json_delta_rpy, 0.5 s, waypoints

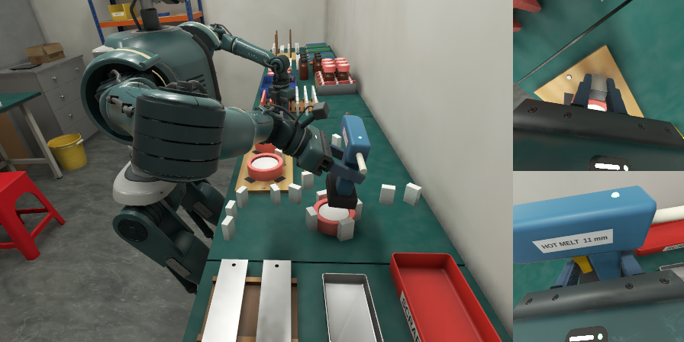R 476 -203 176, 87 -1 -50, -1 -100 0, 58. L 312 434 44, 2 -1 -100, 71 -71 2, 24. Base. Camera 351 -745 513, -12 84 -52, 99 9 -8

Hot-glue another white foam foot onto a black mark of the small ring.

{"right": {"position": {"x": -0.4, "y": 0.2, "z": 0.9}, "rotation": {"roll": 0.0, "pitch": -0.1, "yaw": 0.0}, "grip": 0.50}, "left": {"position": {"x": -3.7, "y": -5.9, "z": -0.8}, "rotation": {"roll": -0.1, "pitch": 0.0, "yaw": 0.0}, "grip": 0.21}}
